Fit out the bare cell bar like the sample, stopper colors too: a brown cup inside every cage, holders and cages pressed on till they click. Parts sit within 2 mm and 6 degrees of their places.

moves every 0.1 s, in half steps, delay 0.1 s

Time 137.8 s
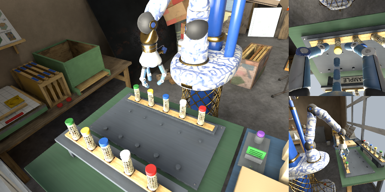C537 R498610418500600499531500405044t500470646i526515646m474515646e548495456

R517468525
R508484513
hold
hold
R500500500
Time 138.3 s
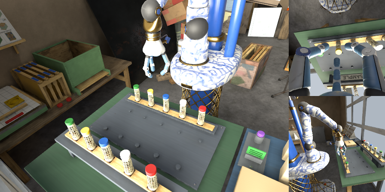C537 R501603423500600500531500405044t500470646i526515646m474515646e549492469

hold
hold
hold
hold
hold
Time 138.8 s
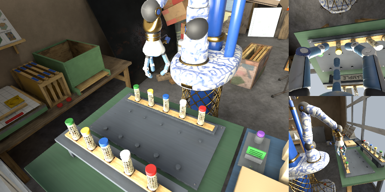C537 R501603423500600500531500405044t500470646i526515646m474515646e549493469

hold
hold
hold
hold
hold
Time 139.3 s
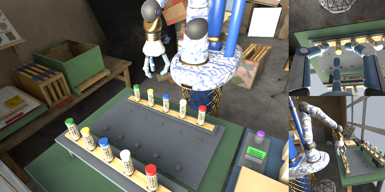C537 R501603423500600500531500405044t500470646i526515646m474515646e549493469

done
